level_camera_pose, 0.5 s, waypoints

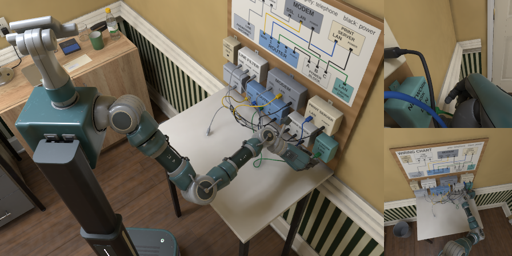R 379 1127 777, 69 64 33, 47 -6 -88, 13, tips 16 27 124, 15 66 125, 6 43 71, -10 41 64, -22 40 58. Base. Camera 1248, -6 76 65, 100 8 0
R595782444569564533547494412013t500500500i500500500m500500500r500500500l500500500 B500500500

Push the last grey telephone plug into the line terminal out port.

R561775432567572518560460431013m500501503r500499502l501499502
